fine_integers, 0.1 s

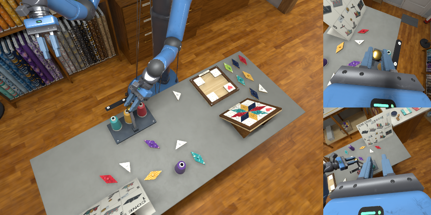R 756 -38 1462, 55 47 -69, 64 -77 -1, 28. L 706 209 1181, 69 -29 -66, -39 -92 0, 27. Base. Camera 1051 524 2005, -43 -19 -88, -42 91 1
75643,-3775,146197,-25018,-9042,-10690,2792,70643,20936,118128,26657,-5375,12108,2712,0,0,0

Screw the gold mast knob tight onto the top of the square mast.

75660,-3766,146182,-25019,-9041,-10688,2792,70612,20943,117954,26668,-5363,12061,3813,5,-3,-1
